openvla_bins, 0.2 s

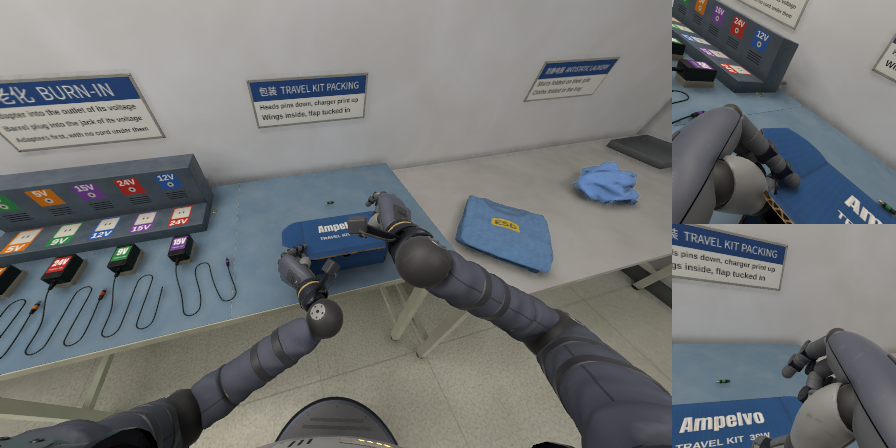R 69 -16 522, -37 16 91, 31 -91 28, 41, tips 16 7 125, 15 84 126, 6 43 74, -9 40 65, -21 39 59. L -90 65 615, 14 -39 91, 95 30 -1, 0, tips 0 -52 118, 18 -42 122, 7 -45 65, -10 -41 60, -22 -40 55. Head 1 46. Camera 587, 0 -70 -72

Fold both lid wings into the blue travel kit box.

101 117 120 120 133 100 103 128 129 128 128 128 128 128 128 128 128 128 128 128 128 128 127 128 128 128 128 128 2 128 128 128 128 128 128 128 128 128 128 128 128 128 128 128 128 128
